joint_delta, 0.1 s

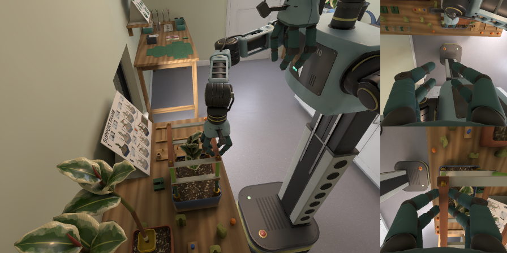R joints 81 -6 -88 70 -100 89 -104, 444 109 303, 1 1 -100, 100 -1 1, 11, tips 19 -14 130, 19 14 130, -19 14 130, -19 -14 130. L joints 154 45 -102 115 -36 102 -19, 284 141 624, 0 0 -100, 0 -100 0, 30, tips 19 23 131, 19 -23 131, -19 -23 131, -19 23 131. Torso joints 821. Base. Camera 564 592 834, -6 -76 -65, -99 12 -6

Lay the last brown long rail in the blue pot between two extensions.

R500500500500500500500489t500510496i500483492m500484493r500515494 L515509511509519511512499t500500499i500500500m500500500r500500500 B500500500
